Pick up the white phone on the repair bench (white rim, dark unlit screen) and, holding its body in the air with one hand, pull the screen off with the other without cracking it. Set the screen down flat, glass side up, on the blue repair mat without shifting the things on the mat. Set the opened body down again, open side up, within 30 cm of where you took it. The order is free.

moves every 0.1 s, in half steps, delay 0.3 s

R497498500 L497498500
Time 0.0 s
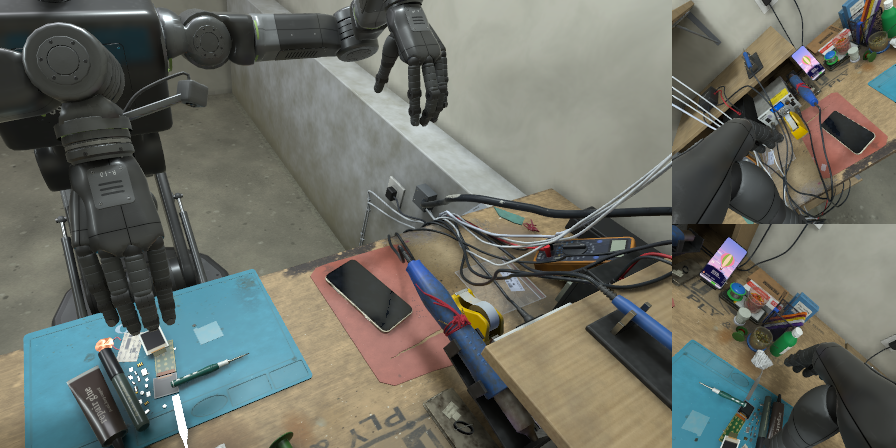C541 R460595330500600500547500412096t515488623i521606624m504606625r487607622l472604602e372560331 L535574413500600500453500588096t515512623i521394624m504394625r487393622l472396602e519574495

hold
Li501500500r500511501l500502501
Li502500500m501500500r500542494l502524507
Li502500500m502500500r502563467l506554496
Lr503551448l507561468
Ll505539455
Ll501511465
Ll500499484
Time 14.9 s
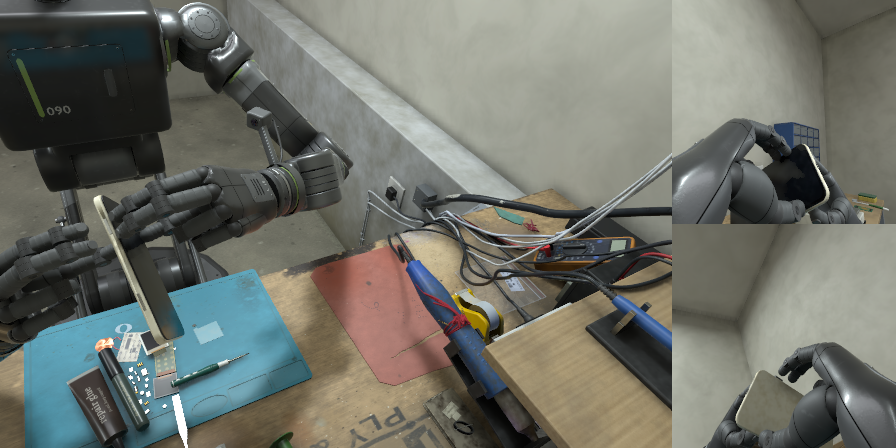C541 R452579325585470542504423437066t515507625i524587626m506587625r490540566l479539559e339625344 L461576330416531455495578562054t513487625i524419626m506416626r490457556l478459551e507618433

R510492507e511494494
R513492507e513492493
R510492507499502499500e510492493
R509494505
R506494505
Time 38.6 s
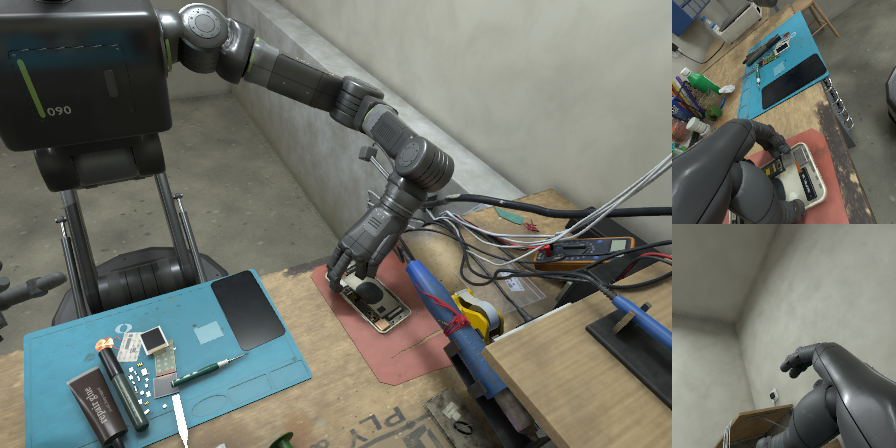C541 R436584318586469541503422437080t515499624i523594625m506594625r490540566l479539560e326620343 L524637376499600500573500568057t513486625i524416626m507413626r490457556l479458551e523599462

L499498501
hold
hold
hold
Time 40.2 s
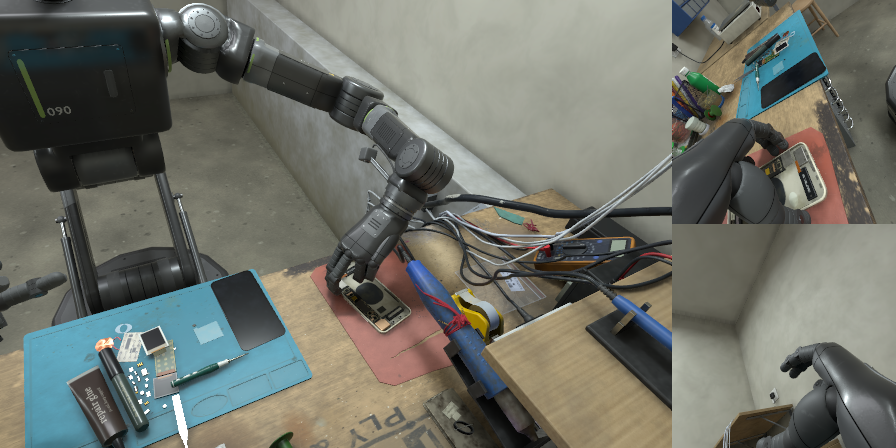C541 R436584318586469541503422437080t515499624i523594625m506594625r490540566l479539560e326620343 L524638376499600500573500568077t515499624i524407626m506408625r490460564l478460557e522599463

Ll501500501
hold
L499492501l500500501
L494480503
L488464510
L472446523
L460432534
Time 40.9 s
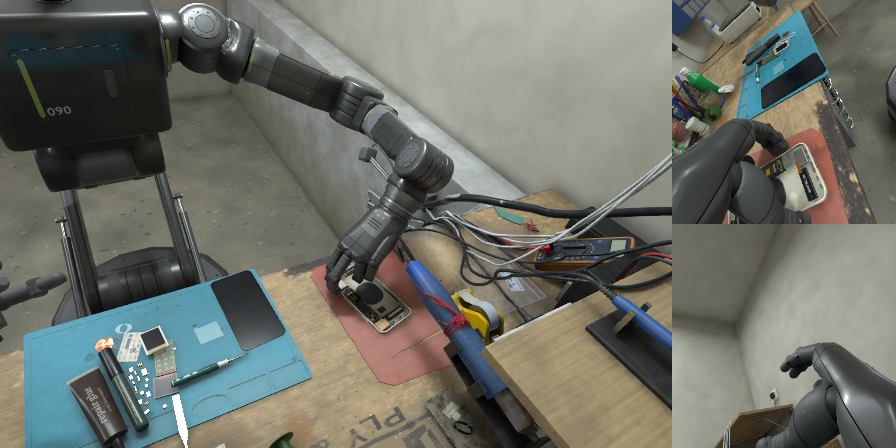C541 R436584318586469541503422437080t515499624i523594625m506594625r490540566l479539560e326620343 L524637376499600500573500568076t515498624i524408626m506408625r490460566l479461559e523599462

L455424540
L460424537
L471432528
L481442518
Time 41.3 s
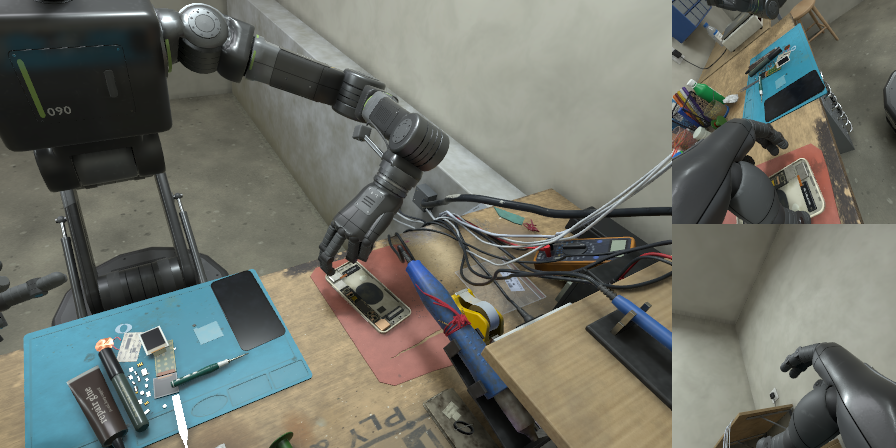C541 R436584318586469542503422437080t515499624i523594625m506594625r490540566l479539560e326620343 L520627380500600500573500568076t515498624i524408626m506408625r490460566l479461560e523595467

L488458510
L493472507
L497486503
L499494501
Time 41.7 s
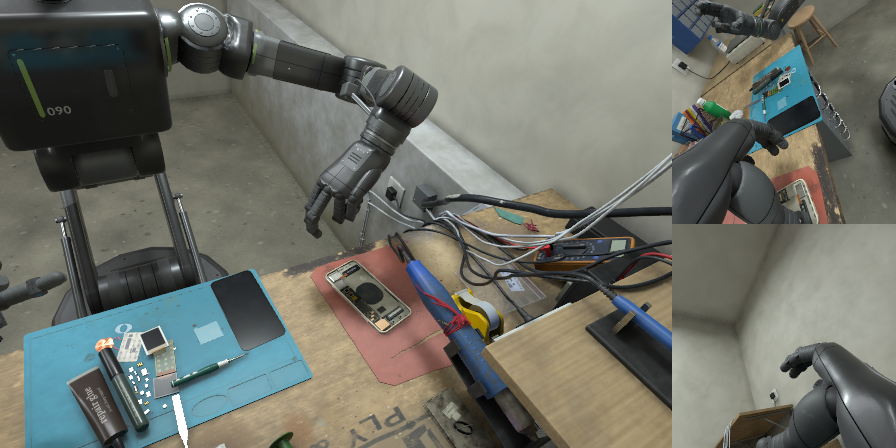C541 R436584318586469541503422437080t515499624i523594625m506594625r490540566l479539560e326620343 L513613386500600500573500568076t515498624i524408626m506408625r490460566l479461560e524590472

hold
hold
hold
hold
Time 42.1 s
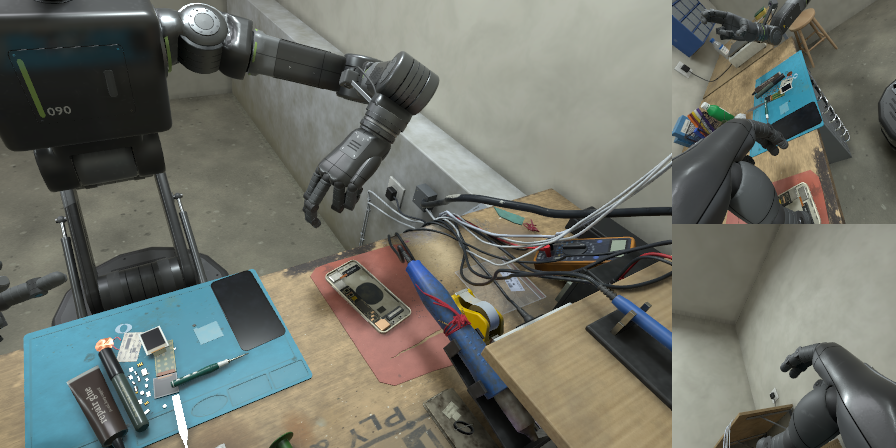C541 R436584318586469541503422437080t515499624i523594625m506594625r490540566l479539560e327620343 L513610387499600500573500568076t515498624i524408626m506408625r490460566l479461560e524589471

hold
L499500501
hold
hold
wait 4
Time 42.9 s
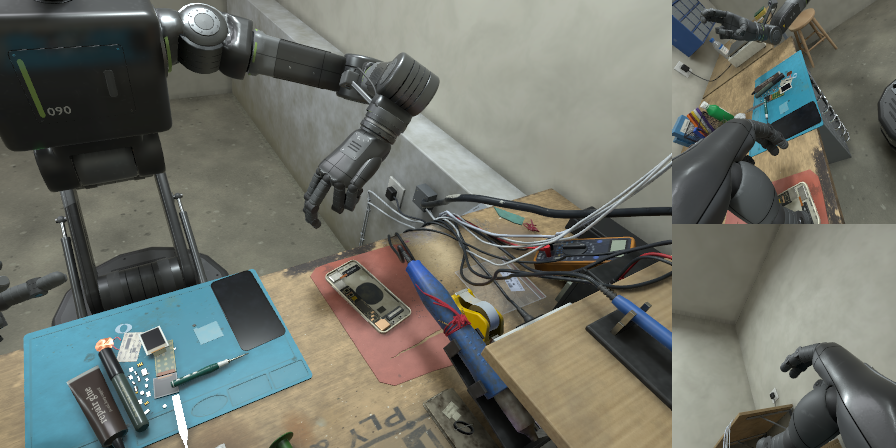C541 R436584318586469541503422437080t515499624i523594625m506594625r490540566l479539560e326620343 L513610387499600500573500568076t515498624i524408626m506408625r490460566l479461560e524589472

hold
hold
hold
hold
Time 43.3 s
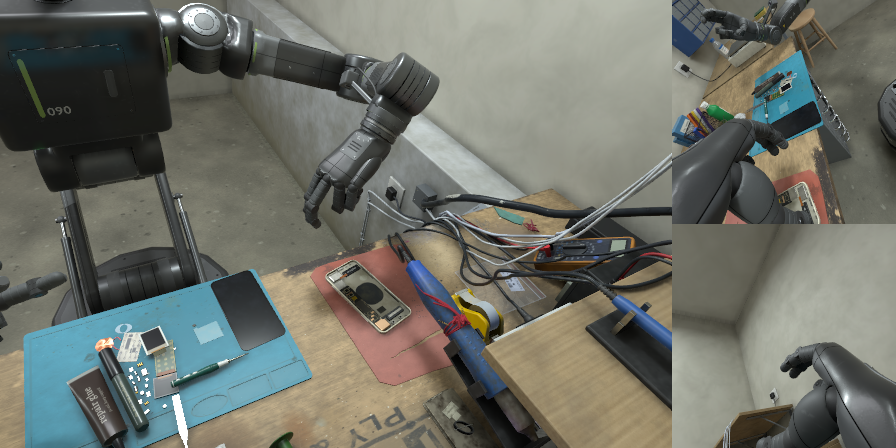C541 R436584318586469541503422437080t515499624i523594625m506594625r490540566l479539560e326620343 L513610387499600500573500568076t515498624i524408626m506408625r490460566l479461560e524589472

hold
hold
hold
hold
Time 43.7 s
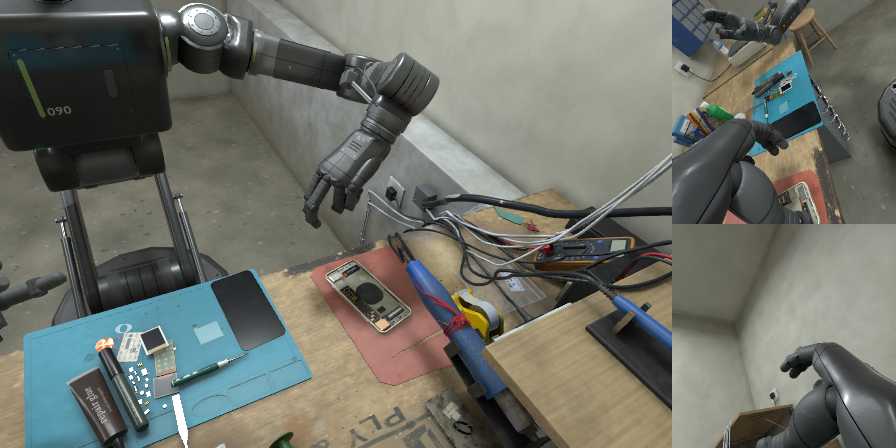C541 R436584318586469541503422437080t515499624i523594625m506594625r490540566l479539560e326620343 L513610387499600500573500568076t515498624i524408626m506408625r490460566l479461560e524589472

done
